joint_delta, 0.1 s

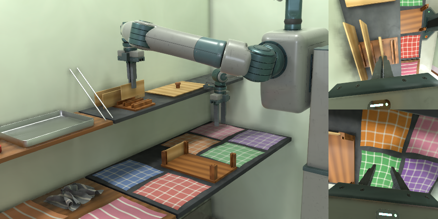R joints 73 49 -95 108 -106 77 -119, 550 -272 158, 0 0 -100, 0 -100 0, 55. L joints 106 25 -104 68 106 -88 -47, 738 193 430, 0 0 -100, -100 -3 0, 5. Torso joints 815. Base. Camera -551 1476 816, 63 -73 -27, -77 -64 -4

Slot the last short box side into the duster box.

R500500500500499500501500 L525526506594508497561495 B500500500
